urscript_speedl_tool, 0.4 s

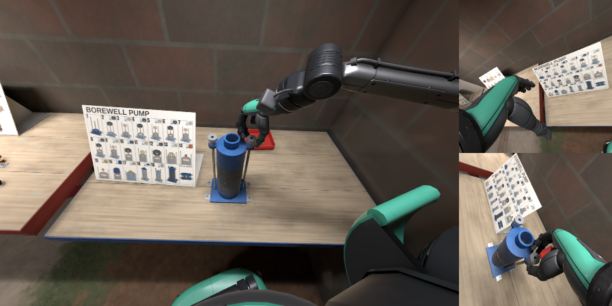R 70 275 323, 0 100 -1, -64 1 77, 30, tips 15 24 125, 24 70 125, 6 69 125, -10 40 64, -22 39 59. L -361 98 185, 0 100 0, 34 0 -94, 96, tips 15 12 123, 21 -106 124, 4 -106 125, -13 -107 122, -28 -104 102. Base. Head -20 40. Camera 1308, 3 72 69, 100 -4 0

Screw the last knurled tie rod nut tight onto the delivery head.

speedl(in_tool([0.000, 0.000, 0.000, 0.02, 0.00, -1.84]), a=5) # right
rq_move(173) # right
set_thumb([0.000, 0.000, 0.000]) # right
set_index([0.000, 0.000, 0.000]) # right
set_middle([0.000, 0.000, 0.000]) # right
set_ring([0.000, 0.000, 0.004]) # right
set_little([0.000, 0.000, 0.000]) # right
speedl(in_tool([0.000, 0.000, 0.000, 0.00, 0.00, 0.00]), a=5) # left
rq_move(0) # left
set_thumb([0.000, 0.000, 0.000]) # left
set_index([0.000, 0.000, 0.000]) # left
set_middle([0.000, 0.000, 0.000]) # left
set_ring([0.000, 0.000, 0.000]) # left
set_little([0.000, 0.000, 0.000]) # left
set_base([0.000, 0.000, 0.000])
set_head([0.00, 0.00])
